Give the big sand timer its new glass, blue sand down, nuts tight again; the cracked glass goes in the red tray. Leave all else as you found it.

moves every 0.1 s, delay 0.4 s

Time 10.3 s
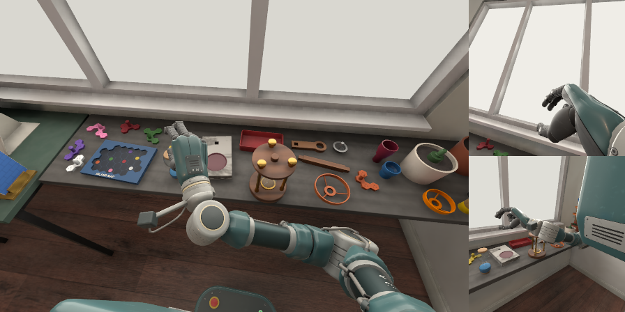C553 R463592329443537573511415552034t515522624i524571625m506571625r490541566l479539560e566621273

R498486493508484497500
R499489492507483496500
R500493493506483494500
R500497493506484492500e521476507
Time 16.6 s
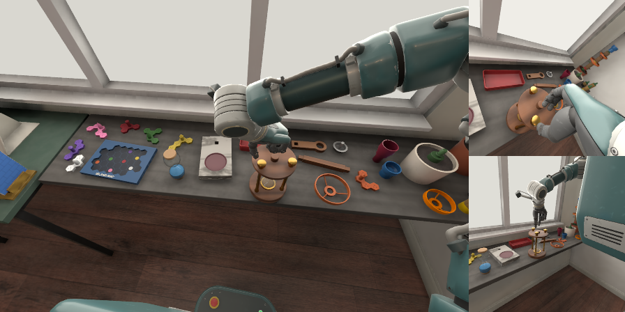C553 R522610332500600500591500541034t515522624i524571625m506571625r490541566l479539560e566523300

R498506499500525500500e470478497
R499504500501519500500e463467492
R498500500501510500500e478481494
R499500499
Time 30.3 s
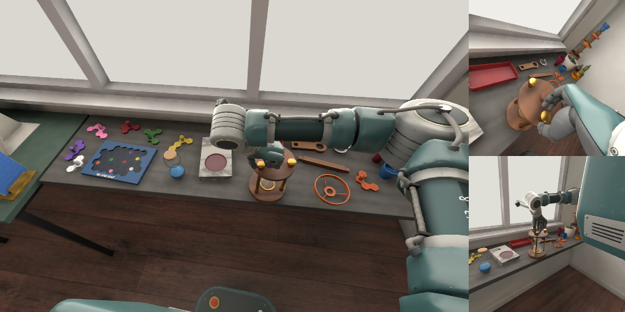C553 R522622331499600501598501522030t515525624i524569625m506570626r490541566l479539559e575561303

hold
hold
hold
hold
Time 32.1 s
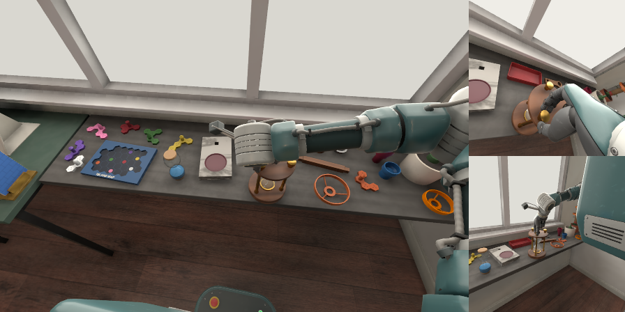C553 R521622331499600499540501592020t516526624i524561625m506562624r490541565l479539559e591550294

R500500500500455500500r500500497l500500498
R500500500500454500500r500500497l500500498
R500501500499456501500
R499500500495464504500i499493498m500495498r500501497l500501498
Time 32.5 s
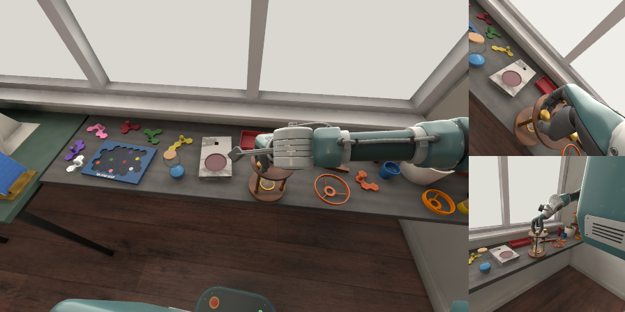C553 R521622331500600499472501596019t517528624i524562625m506561625r490540561l479539555e604549282

R498499500493467505500
R499500499497459502500
R500502500505446499500r499501499l500501499
R500502500507442499500
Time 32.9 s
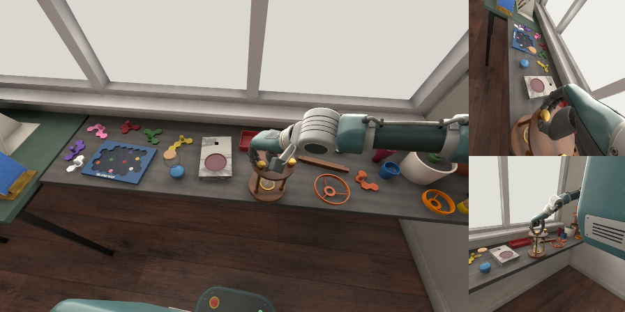C553 R521622330500600498424501565019t516528624i524562625m506561625r490540559l479540553e607543279

R500502501504447500500
R500502501501452500500t497509498m500494498r500502499l500501499
R500502501500454499500
R499501501499454499500
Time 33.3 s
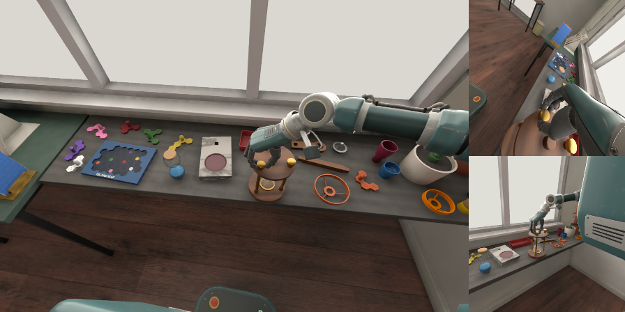C553 R521622330501600499400501493019t516528624i524562625m506561625r490542557l478541552e603554284

R499501500499459499500
R499501500500468499500
R499501500500480499500
R499501501500491499500
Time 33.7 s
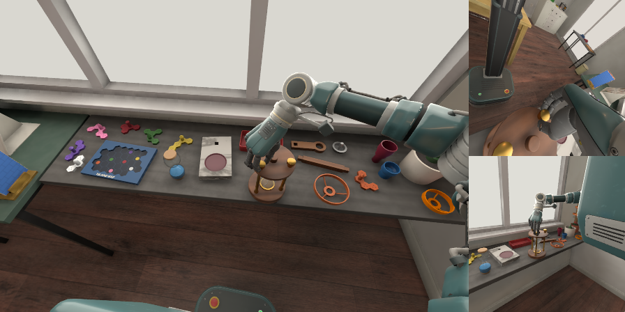C552 R521622331500600500429500430019t516529624i524562625m506562625r490543556l478542551e591560294

hold
hold
R499501500500501499500t498506499i499494499m500495498e499495501
R499501499500503499500t499502499i500498499m500498499e502496499
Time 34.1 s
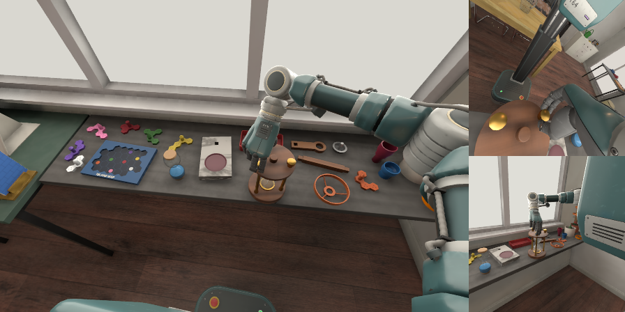C553 R522622330500600500455500410019t516529624i524562625m506562625r490544556l478542551e585561299

R499501499500505499500t500499500i500501500m500501500
R499501500499508500500t500499500i500502500m500501500
R499500500499518500500t500498500i500502500m500502500
R499500499500529500500t500498500i500502500m500502500
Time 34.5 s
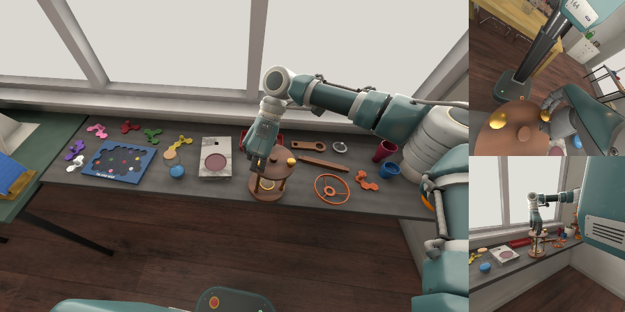C553 R522622330500600501454500411019t515528624i524562626m506562625r490544556l478542551e585559298

R499499499500541500500t500496500i500504500m500504500e529499479
R500499499500549500500t500498500
R500499499500553500500i500503500m500504500r500499501l500499501e534491471
R499500499500553501500m500502500r500499502l501497503
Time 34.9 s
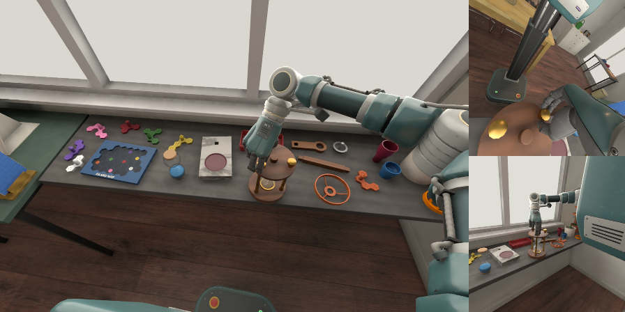C553 R522622330500600500433500426024t515526624i524565626m506565625r490544556l478542551e591560294

R499498500500546501500r500499505l501498505e521482478
R499498500500539501500i499500500r500497505l501499503
R498500500500536501500r500498506l500501504e506476491
R499500499500533501500r500499505l500499504
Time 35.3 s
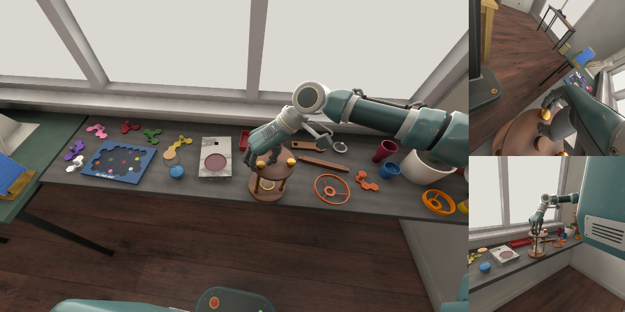C553 R522622330501600500401501484030t515524624i524569626m506569625r490543556l478541551e601557286

R499499499500530500500
R499500498499528500500r500500502l501499502e498489500
R498500499500529500500
R498500499500533500500
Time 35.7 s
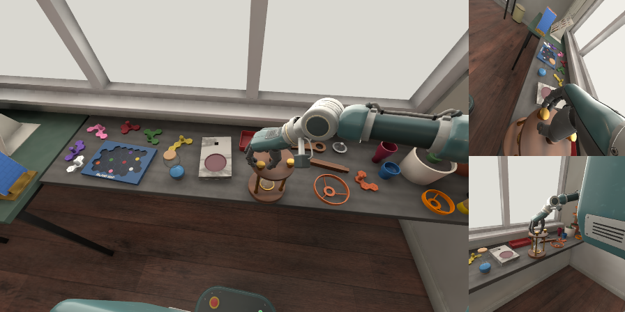C553 R521623331500600499409501541031t515524624i523569626m506569626r490540563l478540556e607549279

R499499499500537500500
R499499500500541500500
R498500500500548500500e481513523
R498500500500553500500
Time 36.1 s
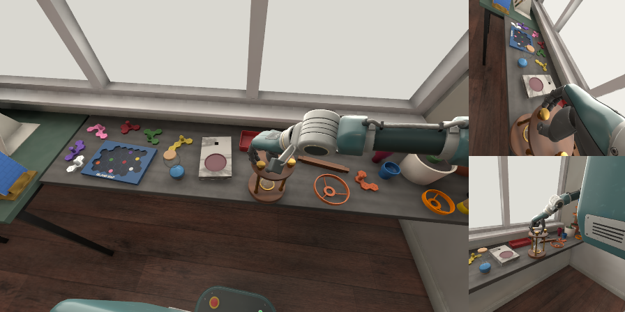C553 R521623330500600499440501580031t515524624i523569626m506569626r490540566l479539559e607546279

R498499500501554500500e463512533
R498500499500554500500
R499500499499555500500e457511529
R499500498499555500500
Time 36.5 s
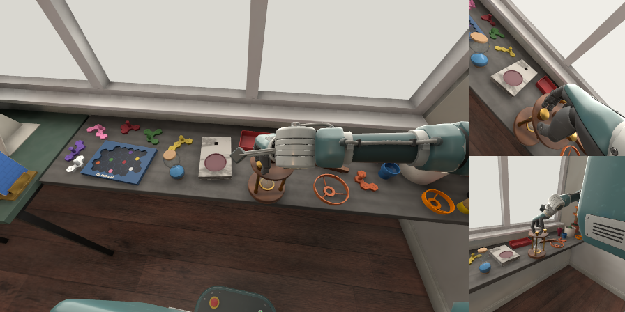C553 R521622331499600499506501600031t515524624i523569626m506569626r490540566l479539559e599552288

R498499498499554499500
R498499498499549499500
R498499499499538500500
R499499499500525500500
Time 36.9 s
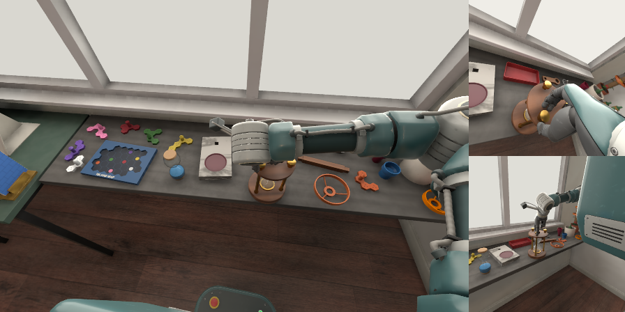C553 R522622331498600501577501564031t515524624i523569626m506569626r490540566l479539559e583558300

hold
hold
R499500499499500500500
hold
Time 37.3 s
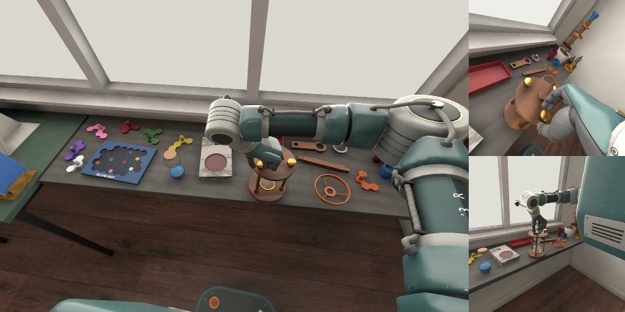C553 R522622331499600501599500512031t515524624i523569626m506569626r490540566l479539559e573559304

hold
hold
hold
Rt500504500i500495500m500495500e498492501
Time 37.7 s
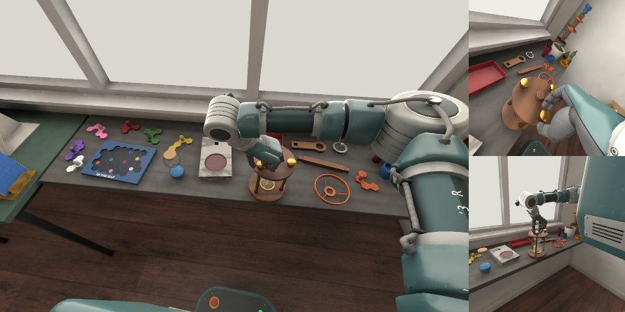C553 R522622331499600500600500510031t515524624i523569626m506569626r490540566l479539559e572559304

R498499499500498500500t500505500i500494500
R498499499500492500500i500494500m500494500
R499500499501483500500t500504500i500494500m500494500
R500500499501473500500t499500500i500498500m500499500
R499500499500463499500t500505499i500498499m500499499r500500499
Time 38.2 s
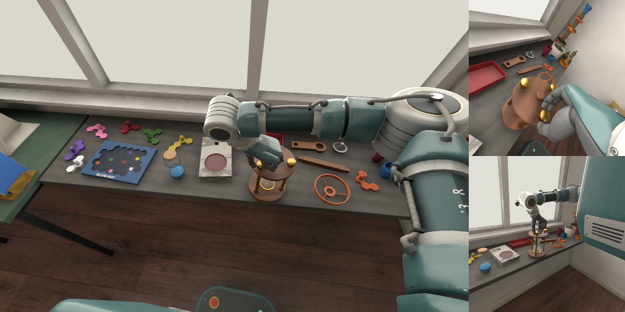C553 R522621331499600500599501511024t515527624i523565626m506566626r490540566l479539559e572557304

R499500499500456499500t500510497i499496498m500497498r500500497l500501498
R499500499500454500500t500512497i499495498m500496498l501500497
R500500500500454500500r500500497l501500497
R500500500500455500500t500512497i499494498m500495498r500500497l501500498
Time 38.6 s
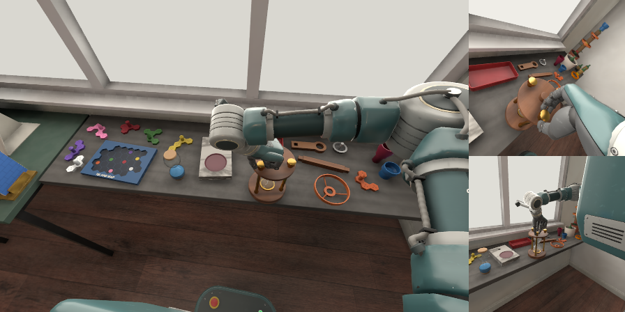C553 R522621331499600500588500548021t516527625i524563626m506563626r490540566l479539559e577553302

R500500500501455500500r500500497l500500498
R500501500501454500500r500500497l500500498
R500501500500454499500
R500501500500454499500t499511497r500501497l500501498
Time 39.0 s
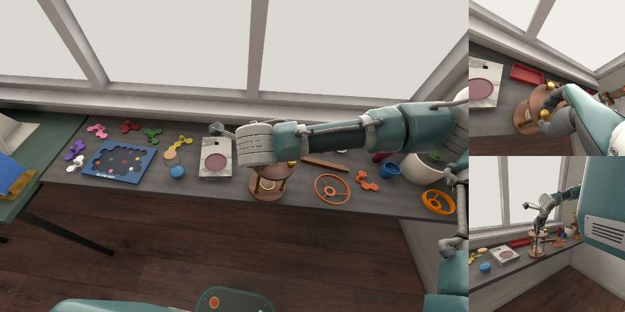C553 R521622331499600499537501593019t516529624i523562625m506563625r490540562l479539556e591549294

R500500500500455500500
R500501500500455501500
R499500500498458502500i499493498r499501499l500501499
R498499499494466505500
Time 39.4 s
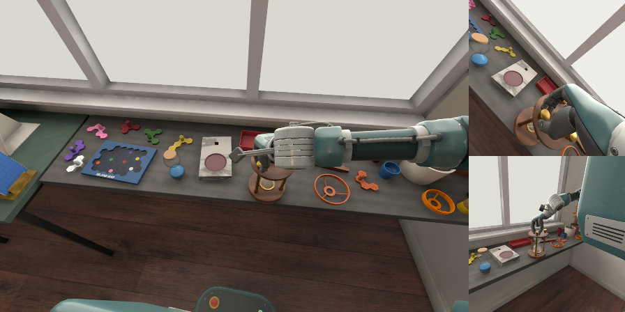C553 R521622330501600499468501595019t516529624i524563625m506562625r490540559l479539553e604547283

R497500499493467505500
R498501499499456501500r500501499l500501499
R499501499507443499500
R499501500508441500500
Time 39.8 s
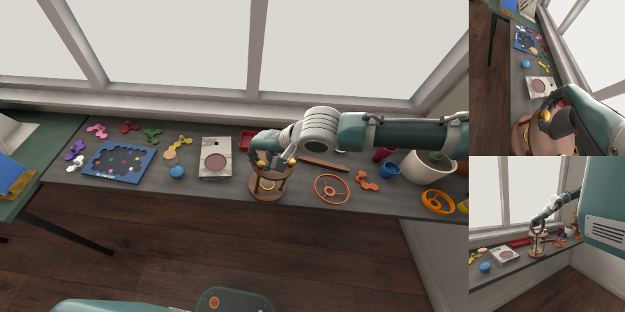C553 R521622330498600495420502560019t515529624i524563625m506563625r490541557l478541552e606542279

R499501500504448500500
R499501500501452500500
R498501500500453499500
R498501499501454499500
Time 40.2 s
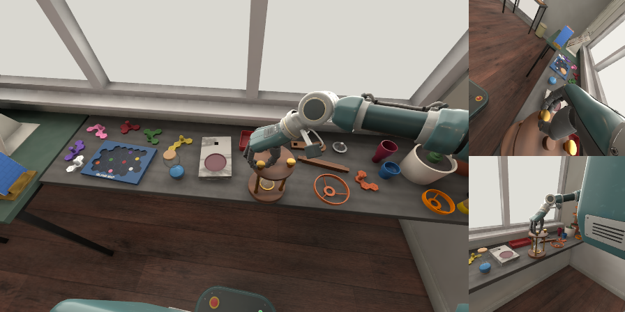C553 R521622330501600499401500489019t516529624i524562625m506563625r490542556l478542551e603555284

R498501499501460499500
R498501499500470499500
R498501499500482498500
hold
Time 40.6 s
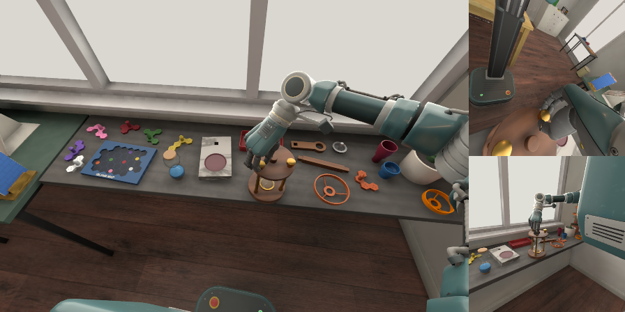C553 R521622330500600500431500428019t516529624i524562625m506562625r490542556l478542551e591560294

R498501499500498499500
hold
Rt498511497i499495499m500497499r500501499e497497502
R498501499501501499500t499505499i500498500m500499500r500501500
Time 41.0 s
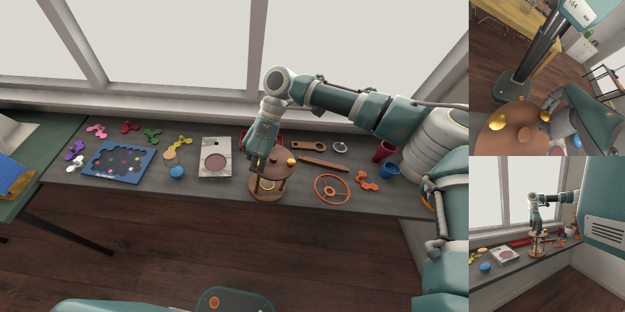C553 R521622330500600500455500411019t516529624i524562625m506562625r490542556l478542551e584560298

R499501500501502499500t500499500i500501500m500501500r500499500
R499501500500504499500r500499500
R499501500500506499500t500498500i500502500m500502500
R499501500500514500500t500498500i500502500m500502500
